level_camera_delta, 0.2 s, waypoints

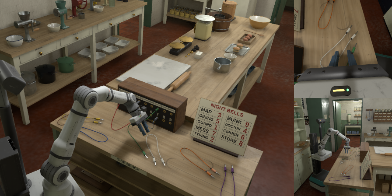R 58 1174 1450, 49 80 -35, -58 0 -82, 27. Base. Camera 1297, 3 54 84, 100 -6 0

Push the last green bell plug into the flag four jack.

R494516477497530498500
